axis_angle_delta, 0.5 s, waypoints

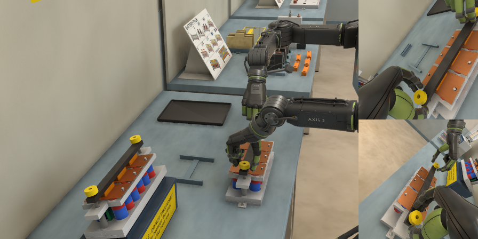R 433 115 126, 0 -1 -100, 10 100 -1, 36, tips 15 21 124, 23 72 125, 6 72 125, -10 40 66, -21 39 59. L 474 381 125, 0 0 -100, -81 58 0, 36, tips 15 -21 124, 24 -73 125, 7 -72 125, -10 -40 65, -21 -39 60. Base. Camera 460 1640 822, 14 -90 -40, -99 -14 -4

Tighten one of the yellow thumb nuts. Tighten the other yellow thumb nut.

right position: -0.1 0.0 -0.1; rotation: 0.00 0.01 1.00 42.2; gripper: 2.5; thumb: 0.0 0.5 0.0; index: 0.0 -0.5 0.0; middle: 0.0 -0.5 0.0; ring: 0.0 0.0 0.0; little: 0.0 0.0 0.0
left position: 0.0 0.0 0.0; rotation: 0.00 0.00 1.00 42.0; gripper: 2.5; thumb: 0.0 -0.5 0.0; index: 0.0 0.4 0.0; middle: 0.0 0.4 0.0; ring: 0.0 0.0 0.1; little: 0.0 0.0 0.0
base: 0.0 0.0 0.0
